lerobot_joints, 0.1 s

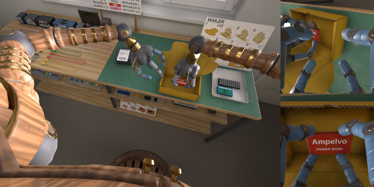R joints 34 81 -103 98 79 -79 22, 671 -101 838, -1 0 -100, 72 69 -1, 69, tips 0 -45 178, 45 -2 178, -2 43 178, -46 2 178. L joints 53 80 -100 109 101 -52 4, 638 70 927, 1 -63 -78, -72 54 -45, 85, tips 0 52 179, 52 0 179, 0 -52 179, -53 0 179. Torso joints 314. Base. Camera 104 19 1542, 50 14 -86, 26 -97 0
{"right_j1.pos": 34.2, "right_j2.pos": 80.7, "right_j3.pos": -102.5, "right_j4.pos": 98.3, "right_j5.pos": 78.8, "right_j6.pos": -79.2, "right_j7.pos": 22.5, "right_grip.pos": 35, "right_thumb_x.pos": 0.0, "right_thumb_y.pos": -44.7, "right_thumb_z.pos": 177.9, "right_index_x.pos": 44.9, "right_index_y.pos": -1.9, "right_index_z.pos": 178.0, "right_middle_x.pos": -2.3, "right_middle_y.pos": 43.5, "right_middle_z.pos": 177.9, "right_ring_x.pos": -45.7, "right_ring_y.pos": 2.0, "right_ring_z.pos": 178.0, "left_j1.pos": 53.5, "left_j2.pos": 79.8, "left_j3.pos": -100.4, "left_j4.pos": 109.4, "left_j5.pos": 101.1, "left_j6.pos": -51.6, "left_j7.pos": 3.7, "left_grip.pos": 43, "left_thumb_x.pos": 0.0, "left_thumb_y.pos": 52.4, "left_thumb_z.pos": 178.6, "left_index_x.pos": 52.0, "left_index_y.pos": 0.1, "left_index_z.pos": 178.9, "left_middle_x.pos": 0.0, "left_middle_y.pos": -52.0, "left_middle_z.pos": 178.7, "left_ring_x.pos": -52.5, "left_ring_y.pos": -0.1, "left_ring_z.pos": 178.7, "t1.pos": 313.5, "forward.pos": 0.0, "left.pos": 0.0, "turn_left.pos": 0.0}

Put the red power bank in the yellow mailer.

{"right_j1.pos": 33.9, "right_j2.pos": 78.8, "right_j3.pos": -104.1, "right_j4.pos": 96.4, "right_j5.pos": 76.8, "right_j6.pos": -77.1, "right_j7.pos": 21.7, "right_grip.pos": 27, "right_thumb_x.pos": 0.0, "right_thumb_y.pos": -33.5, "right_thumb_z.pos": 174.1, "right_index_x.pos": 27.7, "right_index_y.pos": 11.0, "right_index_z.pos": 171.8, "right_middle_x.pos": 11.4, "right_middle_y.pos": 28.5, "right_middle_z.pos": 171.9, "right_ring_x.pos": -26.8, "right_ring_y.pos": -10.9, "right_ring_z.pos": 171.0, "left_j1.pos": 53.5, "left_j2.pos": 79.8, "left_j3.pos": -100.4, "left_j4.pos": 109.4, "left_j5.pos": 101.1, "left_j6.pos": -51.6, "left_j7.pos": 3.7, "left_grip.pos": 44, "left_thumb_x.pos": 0.0, "left_thumb_y.pos": 53.2, "left_thumb_z.pos": 178.8, "left_index_x.pos": 52.0, "left_index_y.pos": 0.1, "left_index_z.pos": 179.0, "left_middle_x.pos": 0.0, "left_middle_y.pos": -51.7, "left_middle_z.pos": 178.8, "left_ring_x.pos": -52.7, "left_ring_y.pos": 0.6, "left_ring_z.pos": 178.7, "t1.pos": 313.5, "forward.pos": 0.0, "left.pos": 0.0, "turn_left.pos": 0.0}
